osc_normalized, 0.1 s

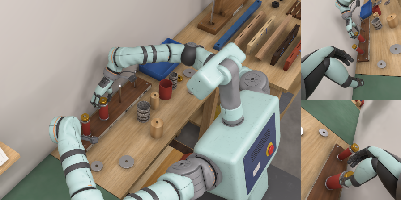R 606 32 128, 1 0 -100, 25 97 0, 38, tips 10 12 105, 18 62 105, 3 63 105. L 488 301 252, 0 1 -100, -64 77 1, 49, tips 12 -9 105, 18 -70 106, 3 -70 105. Base. Camera -168 885 1350, 38 -58 -72, -82 -57 3

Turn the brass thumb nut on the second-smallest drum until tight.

[-0.027, -0.071, -0.003, 0.000, 0.000, 0.000, 0.19, 0.000, 0.000, 0.000, 0.000, 0.000, 0.000, 0.000, 0.000, 0.000, -0.001, 0.005, -0.001, 0.000, 0.000, 0.000, -0.23, 0.000, 0.000, 0.000, 0.000, 0.000, 0.000, 0.000, 0.000, 0.000, -0.001, 0.001, 0.001]
